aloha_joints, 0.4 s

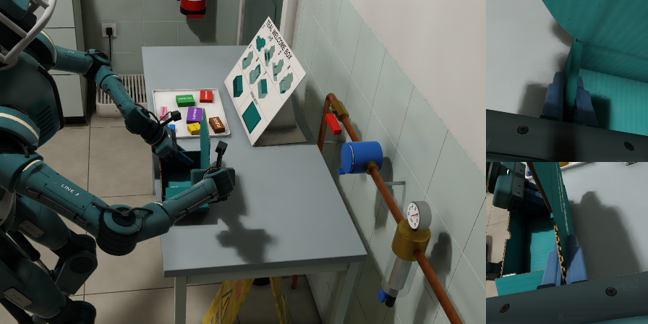R joints 70 35 -82 77 129 -51 -71, 532 -33 907, 0 85 -53, 100 -1 -1, 2. L joints 48 45 -78 115 11 -71 77, 499 158 812, 72 -1 -70, -2 -100 0, 9. Torso joints 372. Base. Camera 330 -1325 1948, 18 78 -60, 98 -17 7
[0.835, 0.777, -1.366, 2.002, 0.195, -1.232, 1.346, 0.08, 1.219, 0.618, -1.427, 1.351, 2.250, -0.892, -1.234, 0.02, 0.372, 0.000, 0.000, 0.000]

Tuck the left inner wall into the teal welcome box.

[0.801, 0.757, -1.380, 1.942, 0.171, -1.184, 1.360, 0.08, 1.214, 0.607, -1.428, 1.328, 2.257, -0.910, -1.240, 0.00, 0.370, 0.000, 0.000, -0.001]
